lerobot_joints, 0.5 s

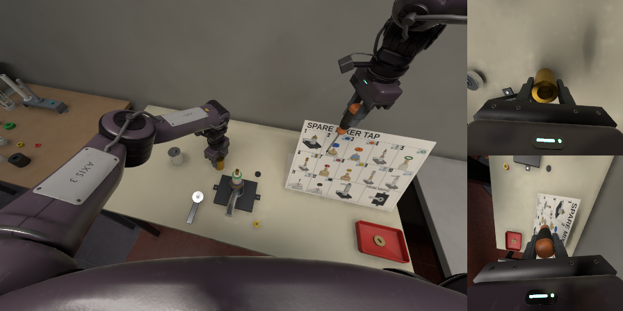R joints 144 42 -145 97 -73 35 -141, 501 -323 383, 0 0 -100, 100 2 0, 29. L joints 76 0 -115 41 -63 9 12, 578 65 44, 0 1 -100, 83 -56 -1, 46. Torso joints 855. Base. Head 0 55. Camera 129 -2 735, 57 0 -82, 0 -100 0
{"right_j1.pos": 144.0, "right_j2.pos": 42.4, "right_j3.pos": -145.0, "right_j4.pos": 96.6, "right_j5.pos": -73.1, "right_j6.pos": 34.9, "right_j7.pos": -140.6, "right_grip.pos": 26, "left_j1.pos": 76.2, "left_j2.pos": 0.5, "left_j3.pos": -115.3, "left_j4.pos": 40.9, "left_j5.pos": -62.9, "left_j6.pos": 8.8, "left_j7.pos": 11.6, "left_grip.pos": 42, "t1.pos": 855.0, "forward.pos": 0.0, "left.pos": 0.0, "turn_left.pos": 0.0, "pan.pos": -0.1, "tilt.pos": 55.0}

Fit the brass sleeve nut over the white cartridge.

{"right_j1.pos": 144.0, "right_j2.pos": 42.7, "right_j3.pos": -145.0, "right_j4.pos": 96.9, "right_j5.pos": -73.0, "right_j6.pos": 34.7, "right_j7.pos": -140.5, "right_grip.pos": 0, "left_j1.pos": 84.4, "left_j2.pos": 9.1, "left_j3.pos": -106.0, "left_j4.pos": 59.4, "left_j5.pos": -72.5, "left_j6.pos": 3.7, "left_j7.pos": 43.1, "left_grip.pos": 33, "t1.pos": 856.9, "forward.pos": 0.0, "left.pos": 0.0, "turn_left.pos": 0.0, "pan.pos": -0.1, "tilt.pos": 55.0}
